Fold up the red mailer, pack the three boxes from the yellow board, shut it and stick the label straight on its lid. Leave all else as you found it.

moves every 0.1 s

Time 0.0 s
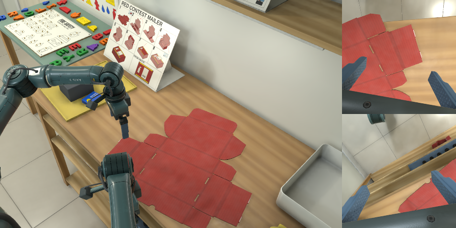C543 R465705367499600500456500590110e476655293 L452704453500600500457500590110e378661460

hold
R500497500 L500498500
R500491500e500491500 L500491500e500491500
R500483500e500483500 L500483500e500482500
R500478500e500479500 L500477500e500478500
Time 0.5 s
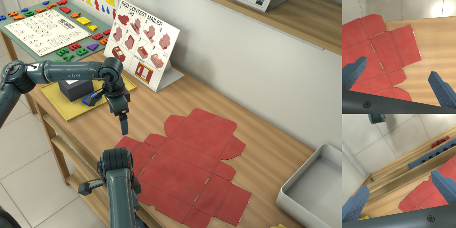C543 R465699367499600500456500590110e476651293 L452699453500600500457500590110e378657460

R500476500e499478500 L500475500e501478500
R500477500e499478500 L500477500e500479500
R500478500e500480500 L500479500e500480500
R500480500e500480500 L500480500e500480500
R500482500e500480500 L500482500e500480500
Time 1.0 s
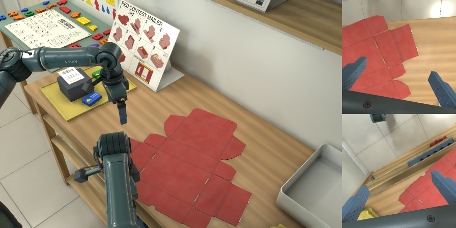C543 R465687367499600500456500590110e475639293 L452686453500600500457500590110e378645460

R500486500e501483500 L500486500e499482501
Re501490500 L500493500e499490501
hold
hold
hold
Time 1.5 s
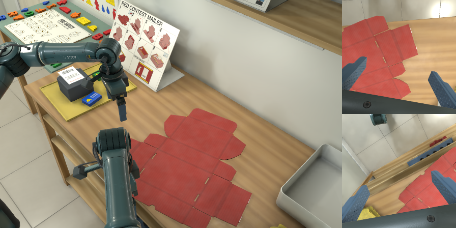C543 R465685367499600500456500590110e476635293 L452684453500600500457500590110e378641460

hold
hold
B503497506
B509492517
B517486531
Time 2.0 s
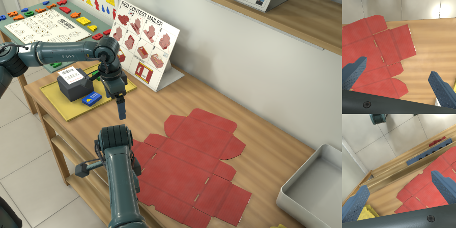C543 R467684369500600500453500588110e479635294 L451683455501600500454500589110e377641459

B524480543
B529475552
B533472560
B537470566
B539469570
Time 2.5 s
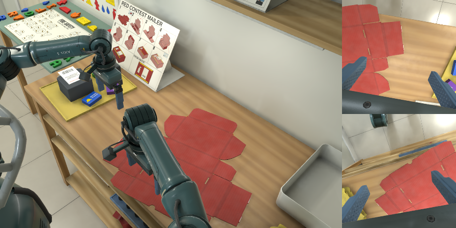C543 R479685386499600500434500576110e505635314 L445684466500600500435500576110e372641455

B539469570
B538470568
B535472563
B531475556
B525479547
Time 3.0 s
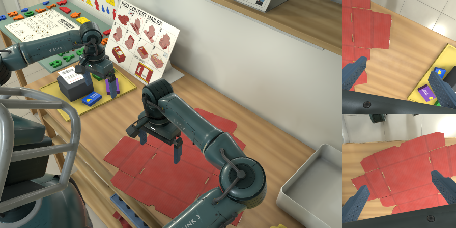C543 R487685408499600499418500557110e531635345 L435684477500600500419500558110e366641448

B519483536
B513489524
B506495511
hold
hold
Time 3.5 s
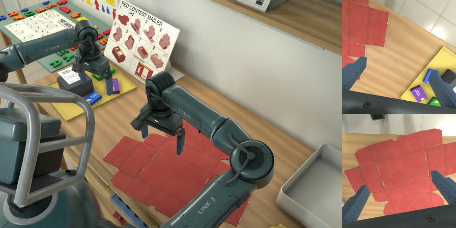C543 R488685413499600500415500552110e537635356 L432684479500600500415500553110e365641445

hold
hold
hold
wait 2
L502501499499499499500
L506503496498498498500
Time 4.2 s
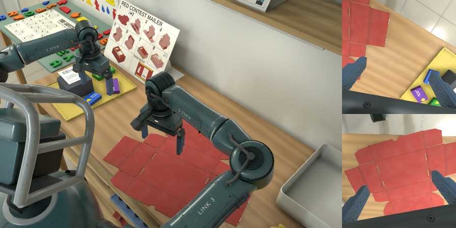C543 R488685413499600500415500552110e537635356 L432684479501600499415501552110e365641445

L511506493497497496500
L516509490495495494500
L521510487493493493500
L525511483490491491500
L529512480488489490500
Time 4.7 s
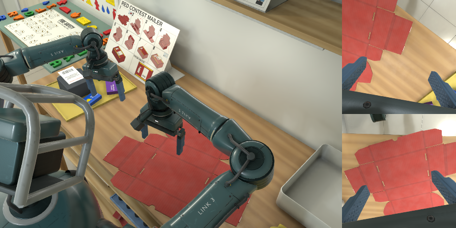C543 R488685413499600500415500552110e537635356 L443689471515598487410519539110e367644447

L533512476485487489500
L536510472482485489500
L538508470479483489500
L540505467475480490500
L540502466471478491500
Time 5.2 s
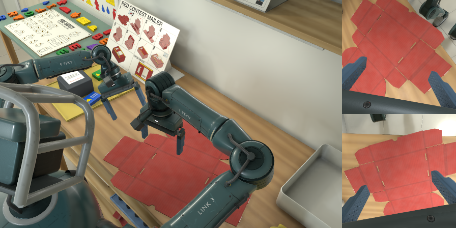C543 R488685413499600500415500552110e537635356 L464694455542581460410544495110e371653449

L541497466467477492500e505528503
L540493467462476495500e507530503
L538490470458476498500e507529501
L536487474454476501500e505532499
L534485479449476503500
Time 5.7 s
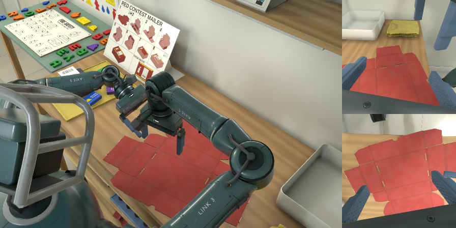C543 R488684413499600500415500552110e537635356 L486688438570537439430514430110e375669450

L531485486445477506500
L530485495441479509500
L529486505437480510500e507535493
L527489516434481511500e506536491
L525495528429482512500e506535489
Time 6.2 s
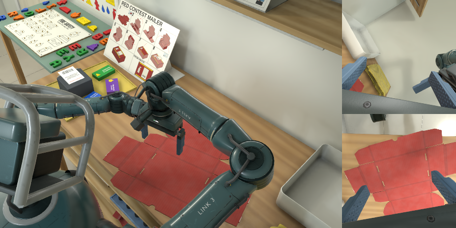C543 R488685413499600500415500552110e537635356 L501681441590486459466419452110e378687447

L524504540425482513500
L522517547424482513500
L517531549424483513500
L512543544426483513500
L509551535431484513500
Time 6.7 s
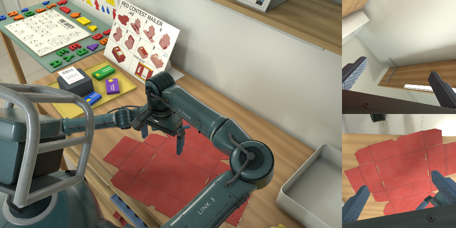C543 R488685413499600500415500552110e537635356 L511696465599493515484434573110e383701441

L505556524436485514500
L501557514442486515500
L498552505449487516500
L495546499457489518500
L492539495464491520500
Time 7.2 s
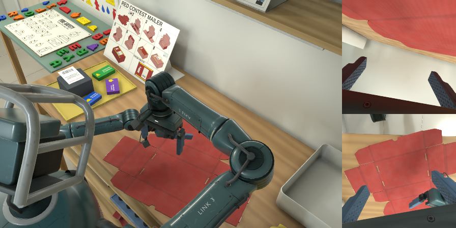C543 R488685413499600500415500552110e537635356 L511725469587544521469518593110e389705438

L489531494470493521500
L486522495476494521500
L483515497481494522500
L479510500485495522500
L477504502488495522500e511477509
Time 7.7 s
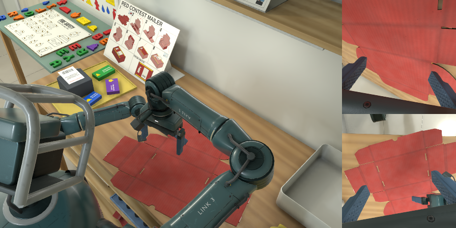C543 R488685413499600500415500552110e537635356 L501735468560580505446536577110e396698441

L475500504490494521500e510475509
L474496506492493520500e509477507
L473494506493492519500e508478506
L474492506494492517500e507478506
L475491506495492516500e506481504
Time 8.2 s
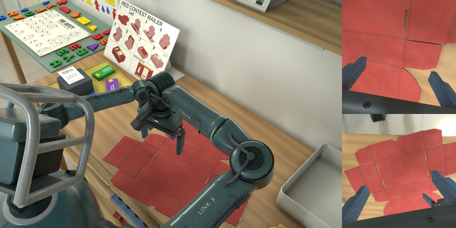C543 R488685413499600500415500552110e537635356 L487732471528596499425523563110e401685445

L477491505496492514500e505484503
L480491504497492512500e504485503
L483491504498493510500
L487492503499495508500
L490494502499496506500
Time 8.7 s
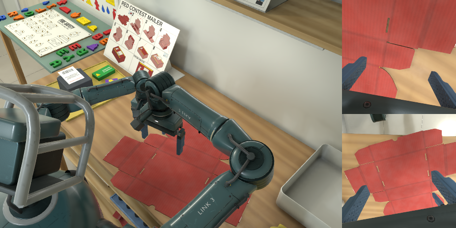C543 R488685413499600500415500552110e537635356 L477727473509600497415510551110e402678447

L494496501499497504500
L497499500
L499500500
hold
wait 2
R498500500500500501500
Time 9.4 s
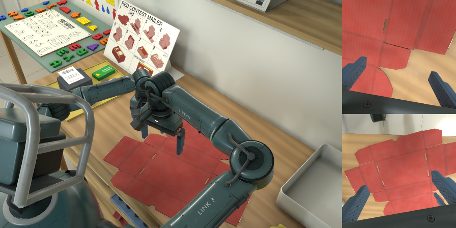C543 R488685413499600500415500552110e537635356 L476726473507600496414508550110e403677447

R495501501500502504500
R490501503500504507500
R485500505500505511500
R479498506500507515500e502506501
R475497508500510518500e503506500
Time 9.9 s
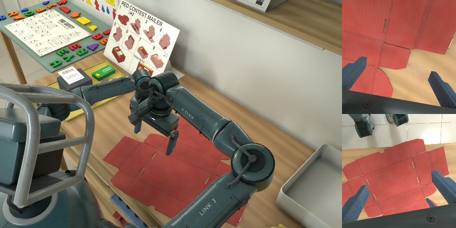C543 R480684416479598500422483561110e538637357 L476726473507600496414508550110e403677447

R472493511500512522500e504510501
R469488514499514526500e505514501
R468482516497517529500e505516501
R469475520495520532500e505516500
R473468525493522535500e506519499
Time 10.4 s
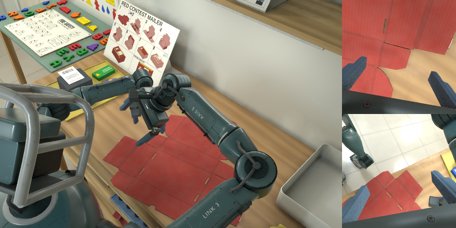C543 R463674425433574510464456582110e540644357 L476726473507600496414508550110e403677447

R480461531491524539500e506523500
R491455537488527542500e506523499
R504451542485528544500e506523497
R521453548481530547500e506525496
R540472556472532551500
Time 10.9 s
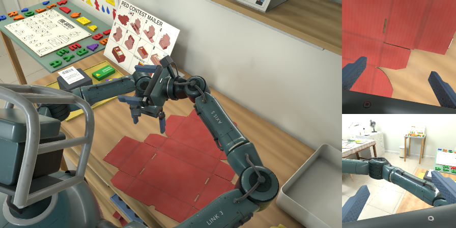C543 R465650448410512543542489590110e543656357 L476726473507600496414508550110e403678447

R555513561460532553500
R561559560450530553500
R563592552446529554500
R562607540448530554500
R558605527451531552500
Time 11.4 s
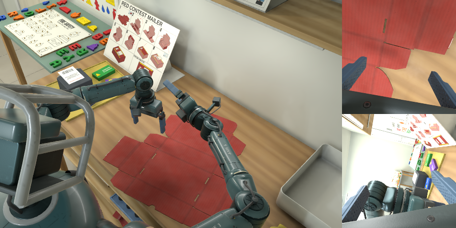C543 R499690476449501586527595515110e542680356 L476726473507600496414508550110e403678447

R550582518457532550500
R541547513465532547500
R534522509470532543500
R530513504472533541500
R526514496474534539500e499476509
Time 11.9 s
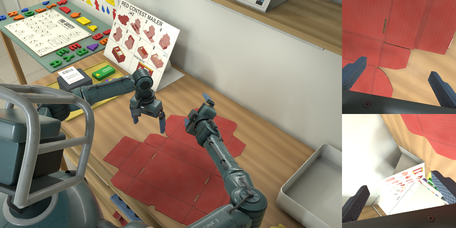C543 R520710481492535593437571468110e542678358 L476726473507600496414508550110e403678447

R524517487476536537500e499475508
R521518479477537533500e499476506
R521517474478536528500e499483503
R526513472481533521500
R531510473483529515500e500500500
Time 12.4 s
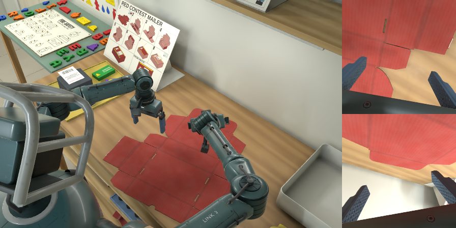C543 R533719468519572566402519507110e541668360 L476726473507600496414508550110e403677447

R532510472483524512500e500508500
R527511470483519511500e501511497
R522510468483516511500e501510496
R516510468484514512500e500511498
R511509468485512513500e500511499
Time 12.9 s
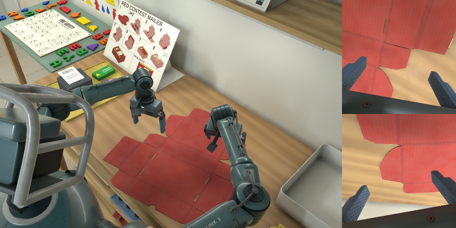C543 R545724451517593533407504536110e542673358 L476726473507600496414508550110e403677447

R507507470486510512500e500509498
R504506472487508511500e500508498
R501504475488506511500e500505498
R500503478490504510500e500505498
R500502481492503508500e500506499
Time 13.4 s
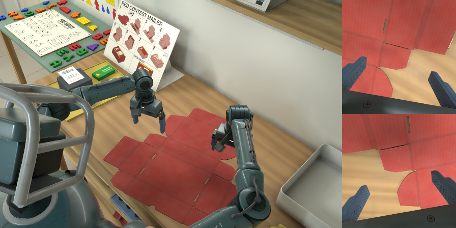C543 R546726437500599511412495547110e542677357 L476726473507600496414508550110e403677447

R499501485493503506500
R499500489495502505500
R499500493497501503500
hold
hold
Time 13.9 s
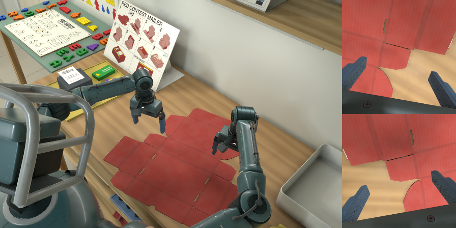C543 R546726433494600504414493550110e543678356 L476726473507600496414508550110e403677447

R500500500500500501500
hold
R500500500500500500500
R499509501500500499460 L501509501500500500460
R499528501500500500460 L503527502500500500460
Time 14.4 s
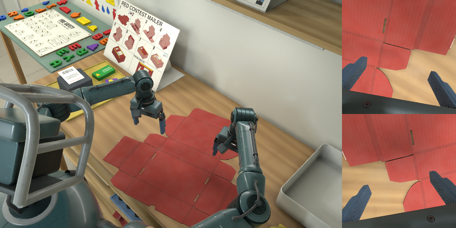C543 R546729433493600504414492550100e542679356 L477729473507600496414508550104e403678446

R500542501499500500462 L504539502500500500460
R501542501 L503539502500501500467
R500532501 L502531501
R500521500 L500520501e503505498
R500511499 L500511500
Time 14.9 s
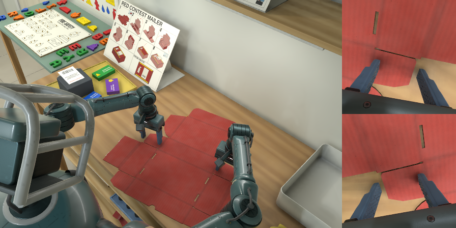C543 R546746433494600503414493550066e539687357 L478746474507600496414508551066e406685444

R500506500
hold
hold
R495503503 L506502497
R491500507 L511500494
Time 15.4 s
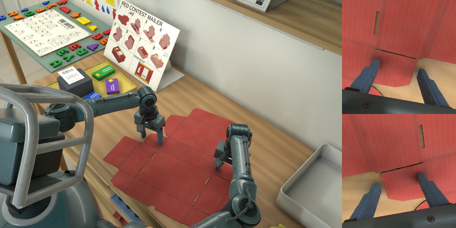C543 R545746434495600503414494550067e538687358 L479746473506600496414507550067e407685443

R490499507 L510499494
R495498503 L504498498
R495493503 L504493498
R494486504502500502500 L506486497499500498500
R491478506504500505500 L509478495497500495500
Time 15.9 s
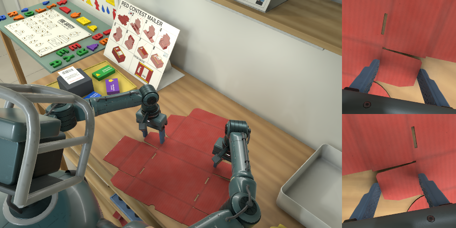C543 R544742435494600504414493551068e538686358 L480742473506600496414508550068e408684443

R488474507505499508500 L512473492495500491500
R483474510507499511500 L516473489494500489500
R480476512508499513500 L519476488493501487500
R476480514509499515500 L524481486491501485500
R473486516509499515500 L526487484491500485500
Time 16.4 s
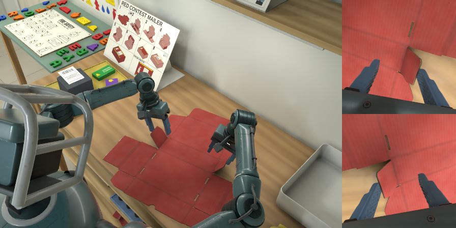C543 R536728439474595516417470548067e540684357 L488727468527595485418531548067e406682445

R472496516508500515500 L527495484491500486500
R473505516507500513500 L527505484492500488500
R478519513504500509500 L522518487494500492500
R483531510 L516530490
R487535509e492513503 L514535493e509512492
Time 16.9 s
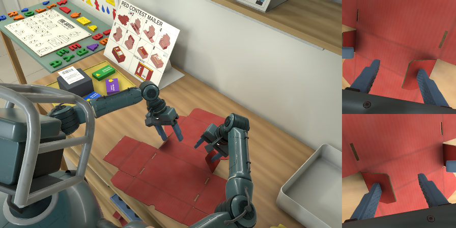C543 R524734446460589522423455545066e536689359 L500733461539589476423546544066e409687442

R487523507502499501500e493507504 L513523493500500498500e510506494
R494518503 L506517496
R499514501 L502513499
R501507499 L500507500
R502501499 L499501501
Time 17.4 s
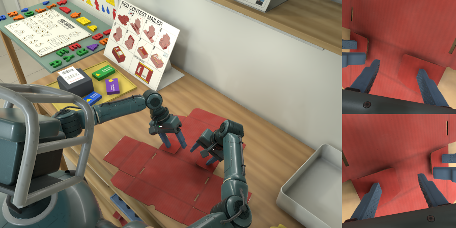C543 R521740448460588524423453544066e534692360 L502740460541588477424547544066e412690440

R506491497498500499500 L495490503500500502500
R510480494497501497500 L490479506502500504500
R513476493497501493500 L487477507504500506500
R514481491495500491500 L485481509505500509500
R516484491493500490500 L484484510506500511500
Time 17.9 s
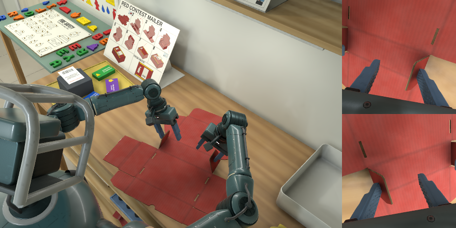C543 R528731444470594517419465547066e537687360 L496730464530594483419535547066e410684442

R517486489493500489500 L482486508506500511500
R520489476495499491500 L469490505505500509500
R524493463497500494500 L456493503504500507500
R525496457497500495500 L451496501503500505500
R524498457497500496500e521497464 L451499499502500505500e456499509
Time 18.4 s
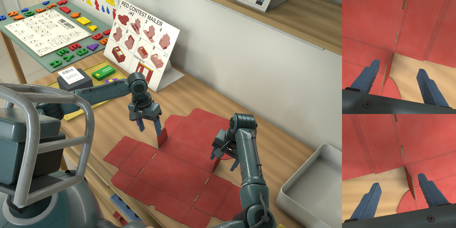C543 R540726427484598510415481549066e545683349 L475726466517598491415519549066e397681447

R520507458497500496500 L452508496502500505500
R517517458497500496500 L454517493502501505500
R515522458497500496500 L456522491502501505500
R514523459497500496500 L458523492502500504500
R511528468497500497500 L467529493501500503500
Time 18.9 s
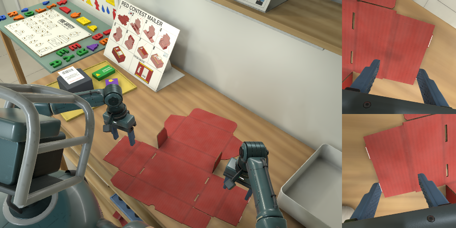C543 R549736404492600505414491550066e553685328 L451736462509600496414510550066e374684448

R507533479498500498500 L477533495500500503500
R504527490 L489527498
R502517496 L497517500
R500508500 L500508500
hold
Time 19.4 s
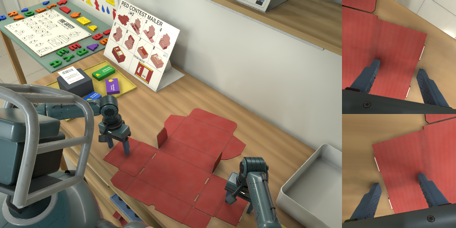C543 R551746400494600504414493550066e552689323 L447746461507600496414508550066e370688446

L500502500500500500500
hold
R498502501
R493501504 L505501498
R488500507 L510500495
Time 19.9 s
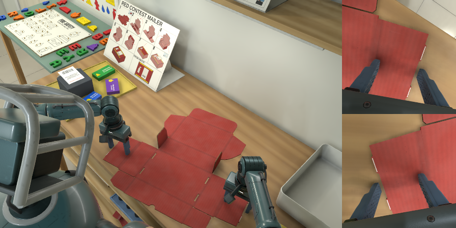C543 R549746401494600503414493550066e552689324 L448746461506600497414507550067e371688446

R491499506 L509499496
R496498503 L505498498
R495493503 L505493497
R494486503 L506486497e501492503
R491480505 L509480495
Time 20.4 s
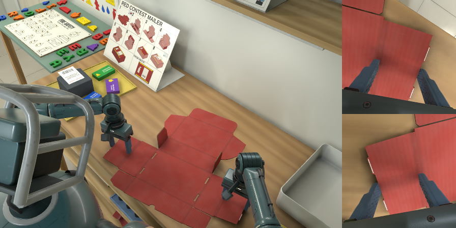C543 R548742401495600503414494551068e552688324 L449742460505600497413506550068e372687446

R487477508e502490506 L513476492
R482478511 L517477489
R479481513 L521480488
R475486515 L524485486
R473491516 L526491485
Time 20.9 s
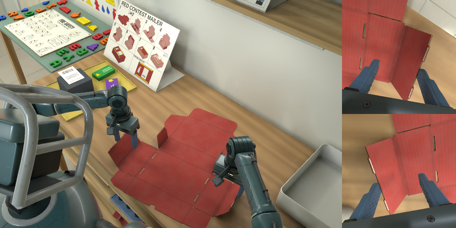C543 R540730406496600503414495551067e552684330 L457730456505600497413505550068e379682448

R472498517 L527498484
R477504514 L524503486
R497508503 L504508498
R517511490 L483511510
R527515485 L474515516
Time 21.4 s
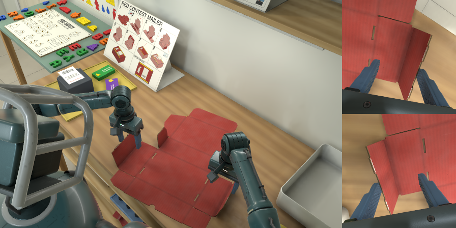C543 R539730407495600503414494550067e552684333 L458729455505600497414506550067e382682448

R524515483 L474515512
R504504476 L478503491
R483491468 L480490470e476496498
R470489469 L487489461e484495499
R464499476 L495498459
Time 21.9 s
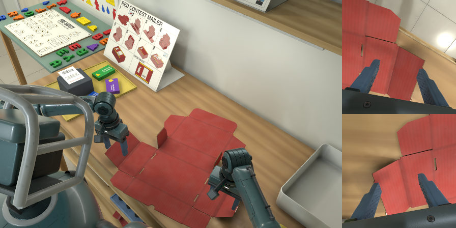C543 R534730392494600504414493550066e554684318 L448729444507600497414508550066e369682447

R461508483 L503506458
R461515487 L508512459
R472529493e497510500 L508525470
R487540497 L505536485
R496532499 L502533495
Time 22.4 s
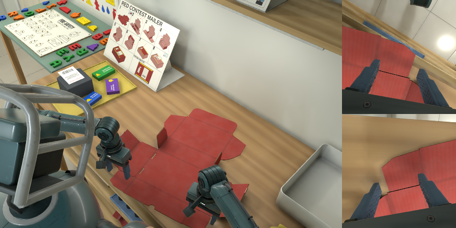C543 R519744387494600503414493550066e553689316 L451742428506600496414508550066e373689446

R499518500 L500522498
R500507500 L500510499
hold
hold
hold
R493501502 L505500497
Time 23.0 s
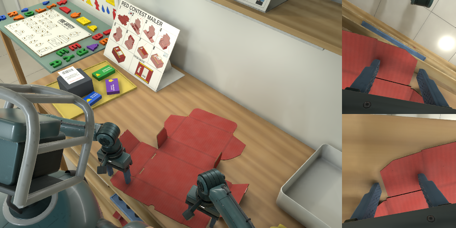C543 R519746387494600504414493550066e552691316 L451746428507600496414508550066e373692445

R488500504 L509500495500501500500
R490500503 L507500496
R495499502 L504499498
R495493502 L504493498
R494486503502500502500 L505486497
